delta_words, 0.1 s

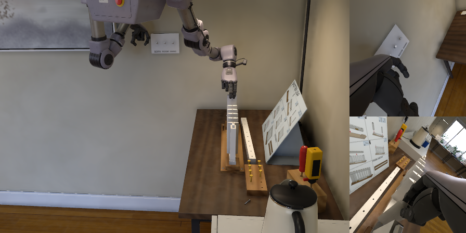R 266 643 1848, 0 100 -3, -8 -3 -100, 5, tips 15 36 124, 21 56 125, 5 56 125, -12 43 56, -28 40 51. L -201 423 2081, -11 99 -7, -60 -12 -79, 36, tips 16 -12 113, 24 -81 115, 5 -44 74, -11 -40 66, -27 -38 59. Base. Camera 853, -1 37 93, 100 3 0

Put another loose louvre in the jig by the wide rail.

R down 5 near 1 tipaway 0 close 5t501519493i499489495m500491495r500500500l500500500 L right 0 open 1t500500500i500500500m500500500r500500500l500500500 B500500500
